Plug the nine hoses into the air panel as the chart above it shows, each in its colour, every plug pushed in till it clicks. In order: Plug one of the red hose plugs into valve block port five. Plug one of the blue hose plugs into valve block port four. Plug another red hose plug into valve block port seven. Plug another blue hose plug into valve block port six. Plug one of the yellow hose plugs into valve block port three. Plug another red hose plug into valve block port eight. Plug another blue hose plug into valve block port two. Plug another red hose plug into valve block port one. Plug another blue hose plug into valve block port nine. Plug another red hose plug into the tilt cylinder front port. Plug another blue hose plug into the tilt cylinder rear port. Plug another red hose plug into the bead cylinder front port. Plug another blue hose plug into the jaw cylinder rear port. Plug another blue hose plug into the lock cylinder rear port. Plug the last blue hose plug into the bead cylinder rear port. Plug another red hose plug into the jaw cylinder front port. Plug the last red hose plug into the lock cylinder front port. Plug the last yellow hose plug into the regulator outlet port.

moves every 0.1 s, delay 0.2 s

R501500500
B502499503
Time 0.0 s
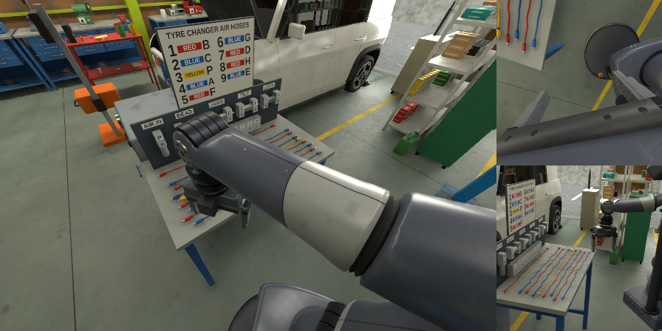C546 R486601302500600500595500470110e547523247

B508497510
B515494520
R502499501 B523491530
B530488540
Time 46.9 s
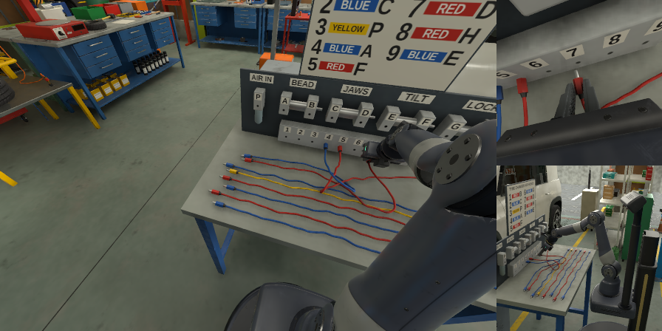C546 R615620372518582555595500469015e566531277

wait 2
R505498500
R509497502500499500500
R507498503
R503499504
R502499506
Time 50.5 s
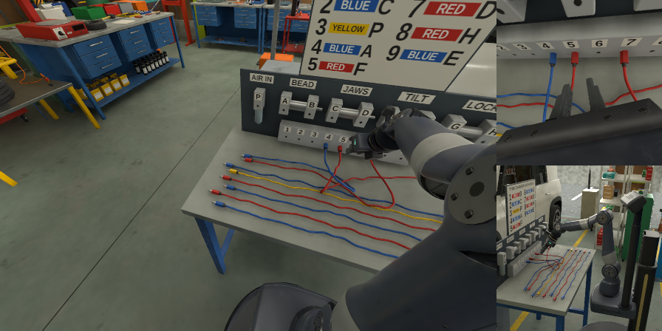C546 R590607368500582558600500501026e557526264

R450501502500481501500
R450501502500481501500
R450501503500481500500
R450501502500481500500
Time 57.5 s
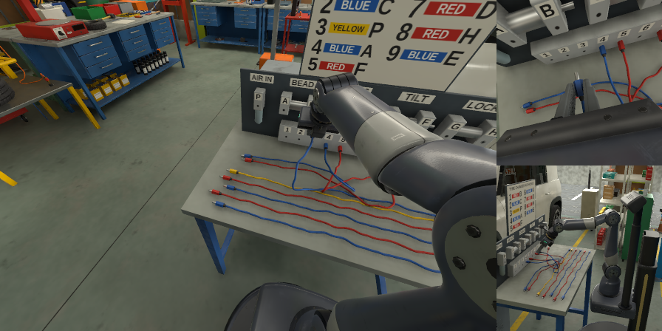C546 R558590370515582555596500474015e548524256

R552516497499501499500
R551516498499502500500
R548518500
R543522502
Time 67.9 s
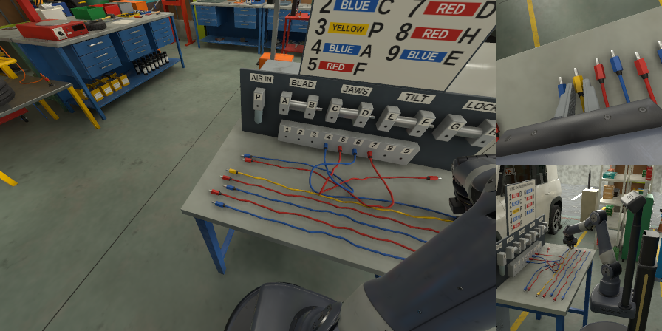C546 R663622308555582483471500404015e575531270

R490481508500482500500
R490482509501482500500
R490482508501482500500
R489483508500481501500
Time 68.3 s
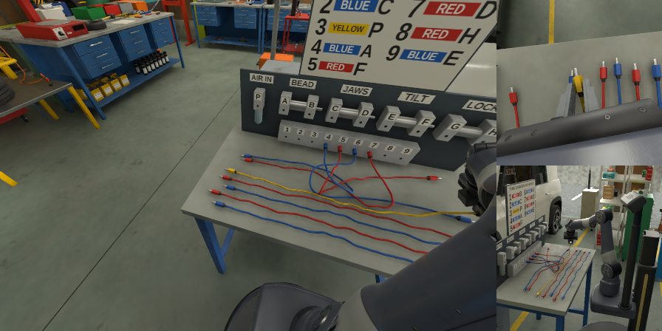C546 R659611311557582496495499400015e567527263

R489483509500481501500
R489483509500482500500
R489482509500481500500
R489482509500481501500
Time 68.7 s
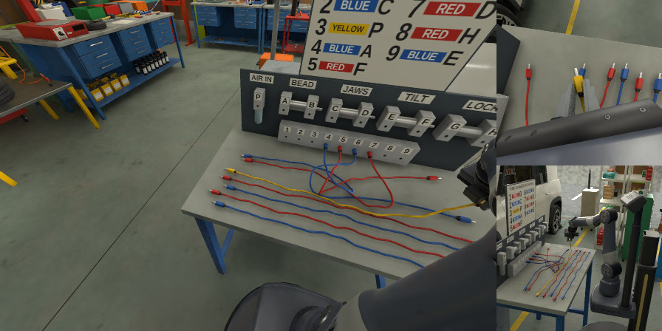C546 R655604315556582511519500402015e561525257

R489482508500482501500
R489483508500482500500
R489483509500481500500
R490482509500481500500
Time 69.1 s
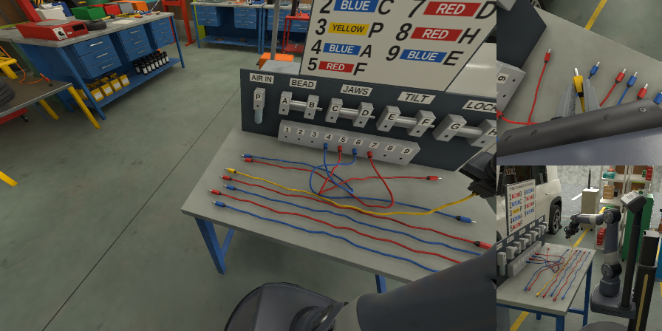C546 R649595319550582528548500412015e556524253

R489482509500481500500
R488483509500481500500
R484485512500482500500
R479487515500482500500
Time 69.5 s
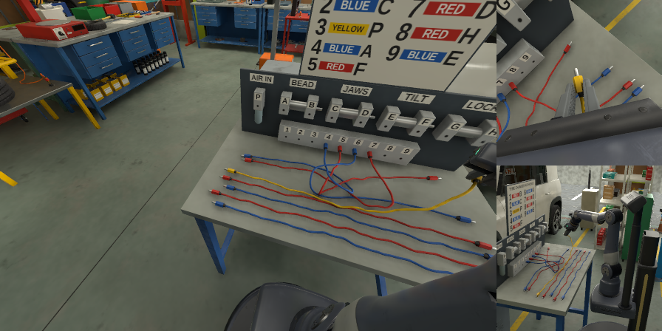C546 R645587323540582541571500429015e554524251

R469491521500482500500
R461495526500484501500
R457502529500488501500
R457507530501492500500
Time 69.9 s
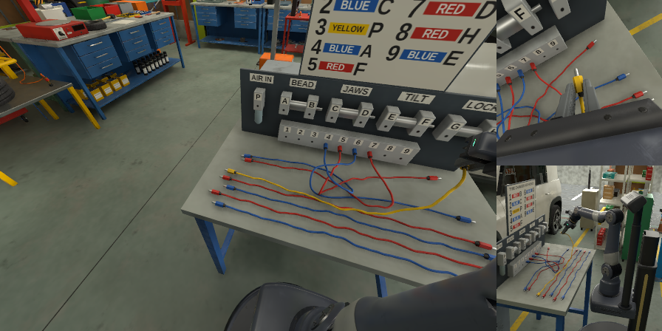C546 R635582330528582550587500451015e552524250

R456511530501495500500
R457512528500497501500
R457513528500498501500
R457514527
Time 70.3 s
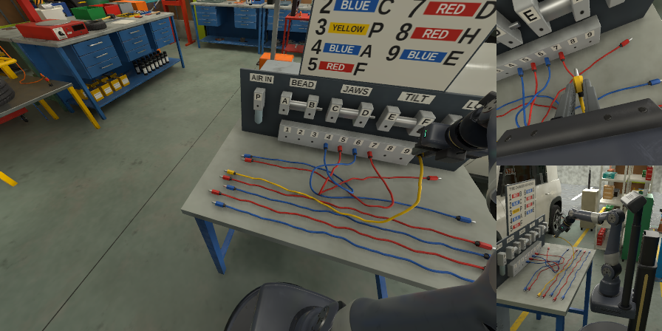C546 R616584343521582553593500463015e550524249

R457514528500498500500
R457515528
R457514528501499500500
R457514528501499500500
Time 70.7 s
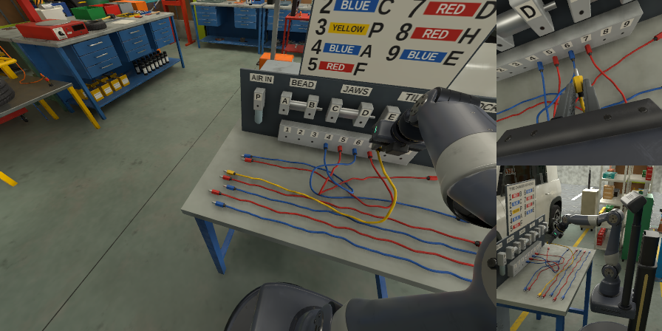C546 R597591355520582554594500466015e550524250

R458514528500498501500
R459515528500498501500
R463517527
R468521526501499500500
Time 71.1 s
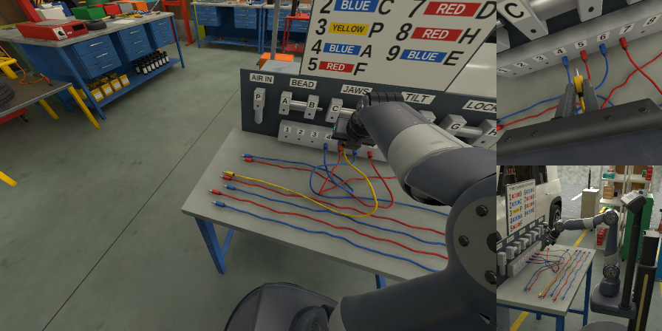C546 R578597368518582554595500468015e550524257

R477525525
R485528523
R494529520500499500500
R499528516
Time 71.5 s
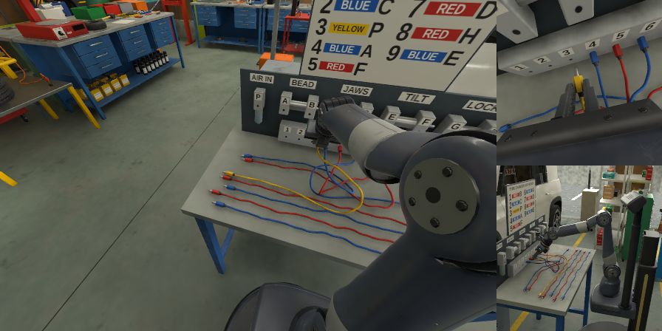C546 R564606380518582555595500469015e549527270

R502522511
R503515507
R502506502
hold
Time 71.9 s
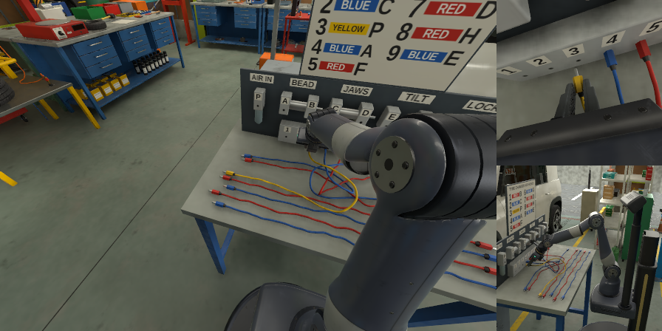C546 R563618387517582554595500470015e549530281

hold
hold
hold
hold
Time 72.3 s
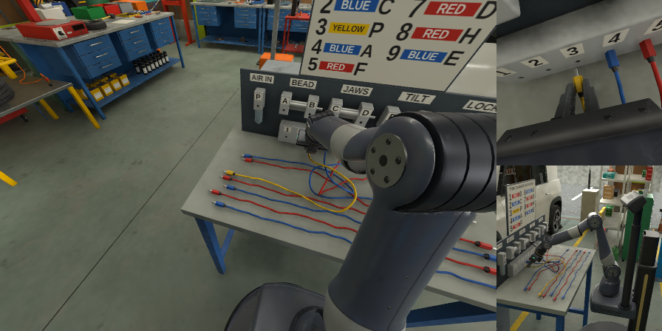C546 R563620388517582555595500470015e550531282

R505499501
R508498502501499500500
R507498503
R504499504
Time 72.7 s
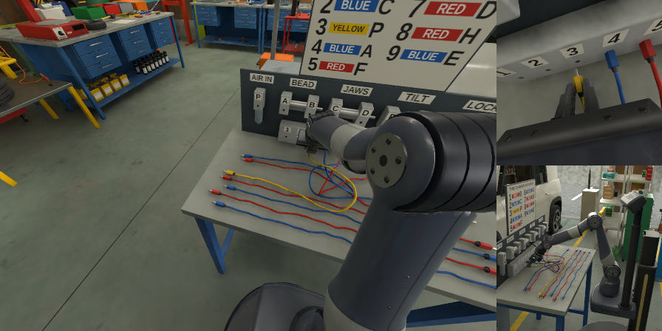C546 R564620388517582555595500470015e550531282

R503499506
R503499508
R504499509
R504500509
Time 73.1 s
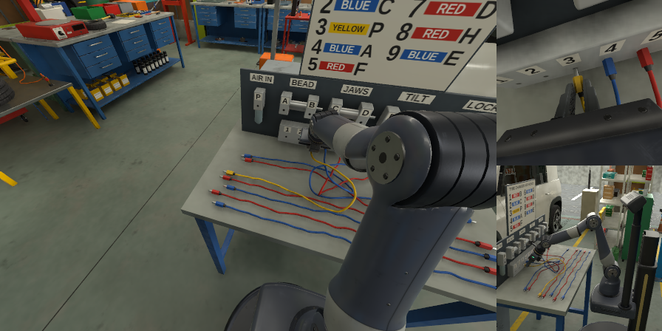C546 R566620390517582555596500471015e551532284

R504500509
R504500511
R503500509501500500500
hold
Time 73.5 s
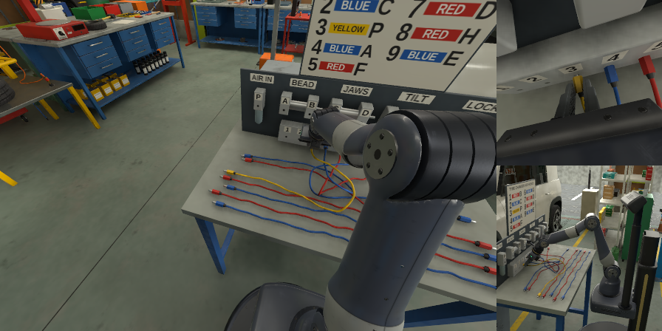C546 R567619393517582555596500471015e551533287

R501500503
R500500499
R500500498
hold
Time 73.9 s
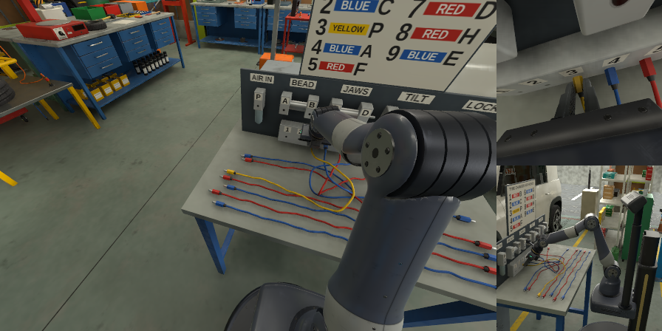C546 R567619394516582554596500471015e551533287

hold
R500500499500500500515
R500500499500500500511
R500499499
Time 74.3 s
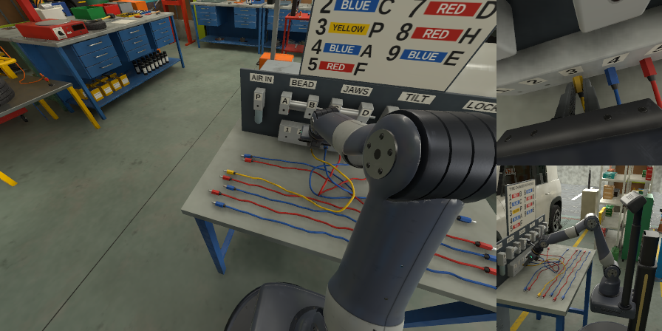C546 R567620393517582555596500471015e551533286

hold
R500495496
R498489492
R497479482500501500500
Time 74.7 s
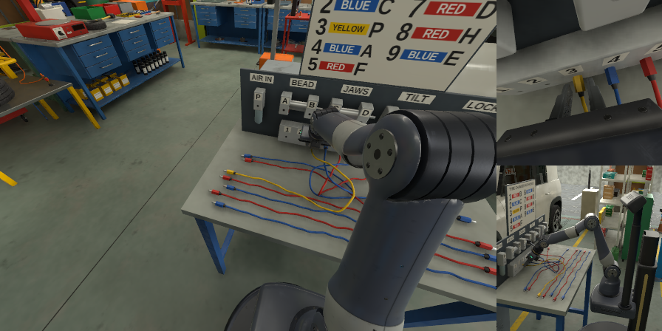C546 R567620393517582555596500471026e551533286

R499470471500503500500
R508470464500507500500
R523481461500513500500
R534491462500518500500
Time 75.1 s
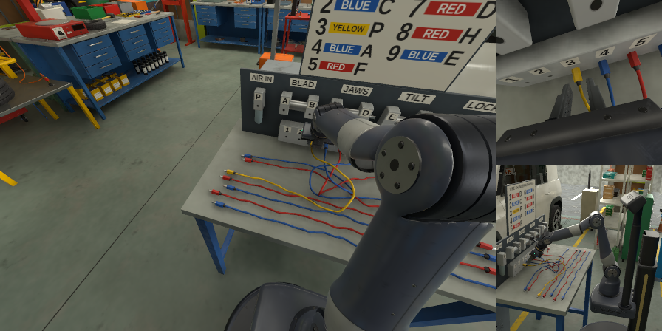C546 R566613388517582555595500470026e550529276

R538498465499520500500
R540501466499520500500
R540502466500520500500
R540502466500520500500
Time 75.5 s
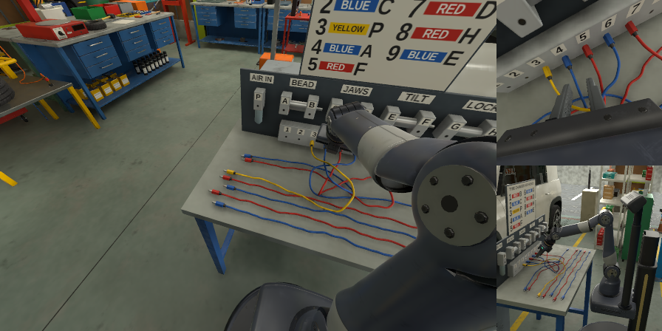C546 R578606370530582549585500448026e550525264

R540502467500520500500
R540502467500520500500
R540501466499520499500
R539501467499519499500
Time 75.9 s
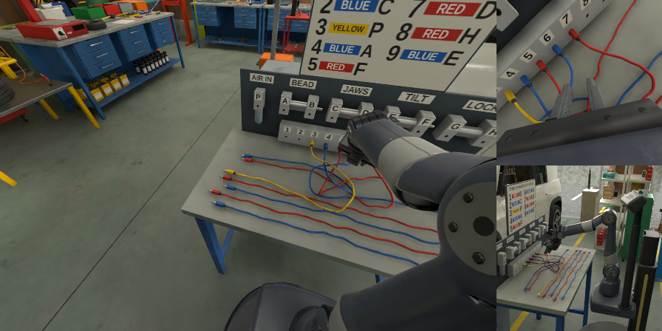C546 R595607356542582539567501425026e551524259

R539502467500519500500
R539502466500520500500
R539501467499520499500
R539502467499519500500
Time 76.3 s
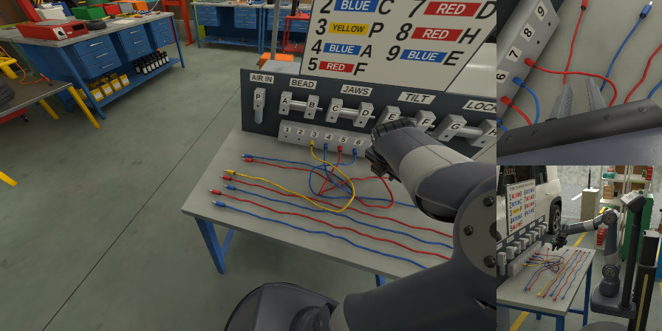C546 R612608341552582525542501409026e552524256

R539502467500519500500
R538501467500519499500
R538501468500519499500
R538502468500520500500
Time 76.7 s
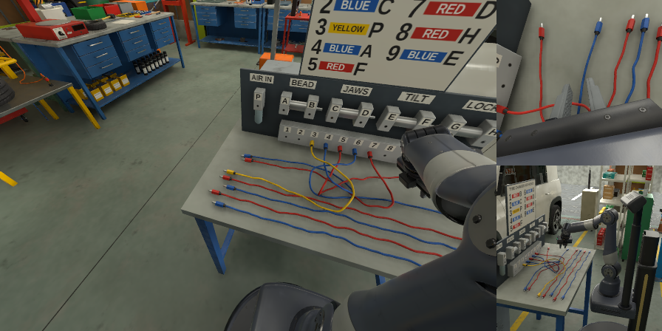C546 R629609327556582508514500401026e555525258

R540502467500520500500
R539505467499518500500
R537510468499516499500
R533515471500513499500
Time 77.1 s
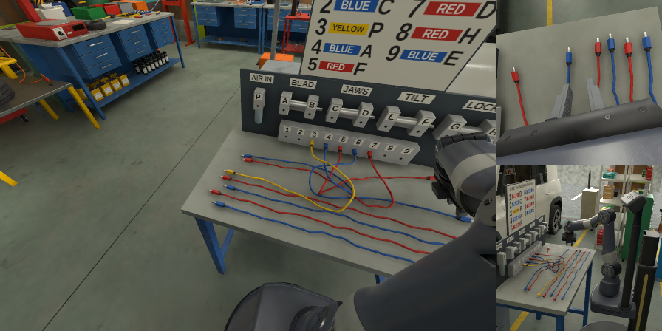C546 R646610312556582492485501401026e561526261

R529521475500509500500
R522522482500505500500
R513517489
R506511494
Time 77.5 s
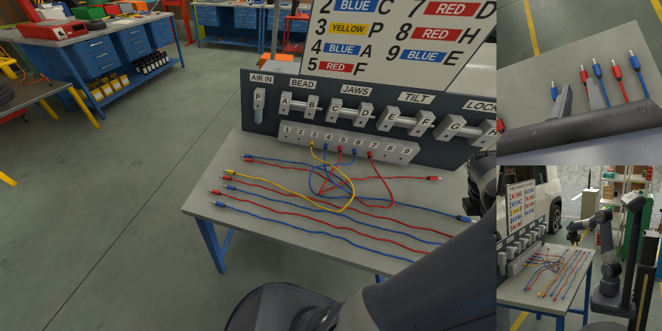C546 R659615301554582481467500406026e571529265

hold
hold
hold
hold
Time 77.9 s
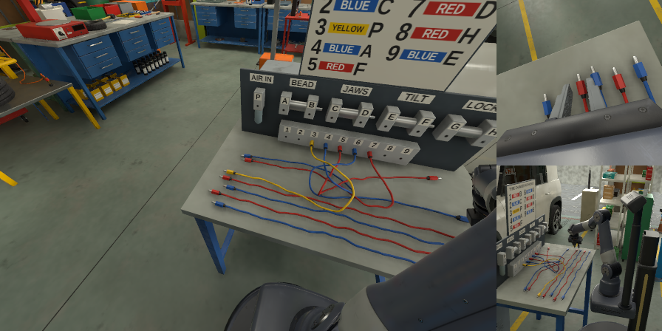C546 R664622297553582480464500407026e575530266

hold
hold
R500500500
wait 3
R499504500
R499509500
R500512500
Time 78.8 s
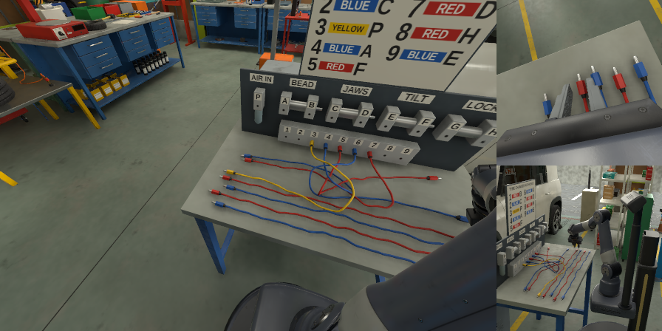C546 R664622297553582480464500407026e575530266

R500513500
R500511500
R500509500
hold
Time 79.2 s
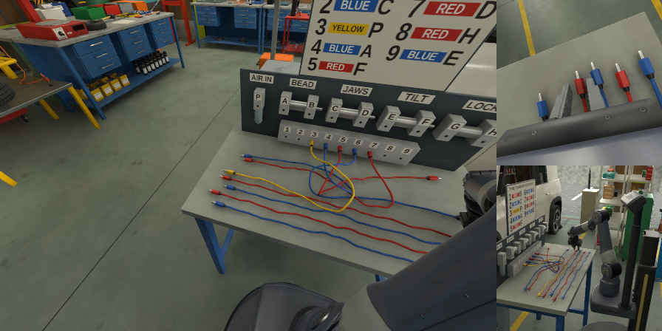C546 R664627297553582480464500407026e577531268

R500501499
hold
R500500500500500500473
hold
hold
